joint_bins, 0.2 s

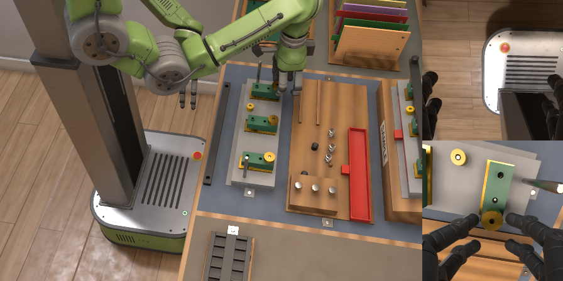R joints -28 -10 37 85 122 145 47, 418 -16 893, 2 1 -100, -22 97 1, 31, tips 19 -23 147, 18 24 147, -18 23 146, -18 -24 146. L joints -22 -35 -3 91 163 62 -85, 127 180 602, 0 0 -100, 0 -100 0, 126, tips 18 74 147, 18 -74 147, -18 -74 147, -18 74 147. Torso joints 773. Base. Camera 357 -750 1692, -10 55 -83, 99 17 -1

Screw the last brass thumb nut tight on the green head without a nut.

125 126 137 118 127 128 85 46 128 132 128 128 124 128 128 125 128 128 131 128 129 128 128 128 128 128 127 255 128 128 128 128 128 128 128 128 128 128 128 128 128 128 128 128
